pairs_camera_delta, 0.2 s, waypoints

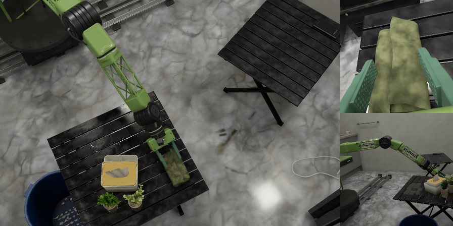R 12 213 1792, 45 87 21, -84 49 -22, 62. Camera 2257, -1 -42 -91

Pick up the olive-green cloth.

position x=+2 y=+3 z=+5 rotation rx=+0.0 ry=-0.2 rz=-0.5
